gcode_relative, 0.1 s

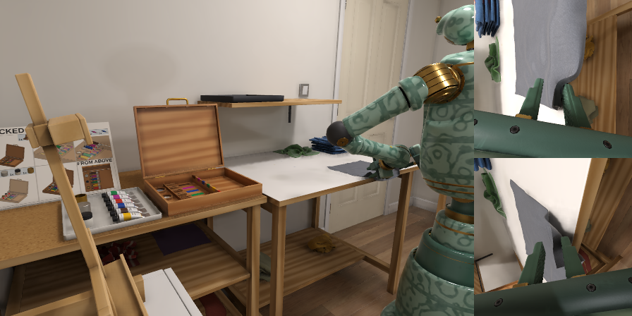R 365 -180 30, 76 35 -54, -49 -24 -84, 25. L 360 53 27, 75 -36 -56, -50 24 -83, 28. Base. Camera -408 1245 397, 83 -51 -23, -52 -85 0

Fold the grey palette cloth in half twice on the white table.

T1 G91 G1 X0.0 Y0.0 Z0.0 A0.0 B0.0 C0.0 S19.7
T2 G91 G1 X-0.3 Y0.2 Z-0.6 A0.4 B-0.1 C0.0 S23.4
